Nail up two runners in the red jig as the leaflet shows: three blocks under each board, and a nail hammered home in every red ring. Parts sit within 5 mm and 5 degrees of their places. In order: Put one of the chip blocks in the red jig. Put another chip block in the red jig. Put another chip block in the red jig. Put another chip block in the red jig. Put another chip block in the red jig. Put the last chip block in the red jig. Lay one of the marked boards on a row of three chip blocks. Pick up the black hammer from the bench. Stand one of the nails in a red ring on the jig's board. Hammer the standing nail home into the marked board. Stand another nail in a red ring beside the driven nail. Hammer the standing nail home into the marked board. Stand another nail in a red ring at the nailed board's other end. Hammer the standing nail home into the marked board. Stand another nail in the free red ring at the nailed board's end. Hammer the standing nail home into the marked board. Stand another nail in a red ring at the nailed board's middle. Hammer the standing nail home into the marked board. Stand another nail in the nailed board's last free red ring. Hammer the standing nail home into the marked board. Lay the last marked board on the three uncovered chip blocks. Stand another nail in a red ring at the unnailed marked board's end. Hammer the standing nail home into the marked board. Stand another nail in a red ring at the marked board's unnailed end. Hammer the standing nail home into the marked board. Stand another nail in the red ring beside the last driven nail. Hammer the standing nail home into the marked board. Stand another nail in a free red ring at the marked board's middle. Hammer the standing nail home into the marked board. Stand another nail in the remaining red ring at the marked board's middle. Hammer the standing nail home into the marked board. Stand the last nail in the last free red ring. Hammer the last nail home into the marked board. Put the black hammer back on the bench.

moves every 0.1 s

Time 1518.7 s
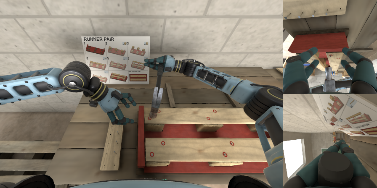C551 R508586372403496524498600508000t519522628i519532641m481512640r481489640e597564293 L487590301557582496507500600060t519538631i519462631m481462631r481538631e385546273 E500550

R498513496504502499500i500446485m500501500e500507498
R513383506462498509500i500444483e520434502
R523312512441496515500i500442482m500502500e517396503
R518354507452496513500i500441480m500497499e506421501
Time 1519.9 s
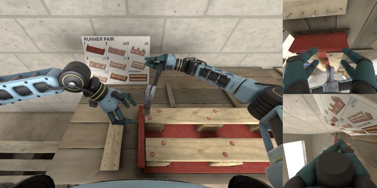C551 R510575373403497524496600494000t519521628i519530641m481517640r481489640e598562293 L488590301557582496507499600060t519538631i519462631m481462631r481538631e386547274 E500550

R503511503i500439478m500497500e496497503
Ri500441480m500496499e497500502
Ri500440478m500491499
Ri500441480m500490498
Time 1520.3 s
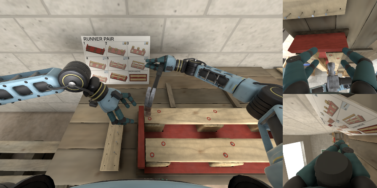C551 R510578373403500524498600492000t519521628i519530641m481520641r481489640e598562292 L487590301557582496507500600060t519538631i519462631m481462631r481538631e385547273 E500550

Ri500440478m500490499
Ri500441480m500489498
Ri500440478m500489498
R500498500i500441480m500486498
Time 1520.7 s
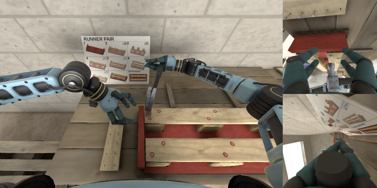C551 R511578373403500524498600492000t519521628i519530641m481516640r481489640e598562293 L487590301557582496507500600060t519538631i519462631m481462631r481538631e385547273 E500550

Ri500440478
Ri500441480m500487497
Ri500440478m500483496
Ri500441480m500483496
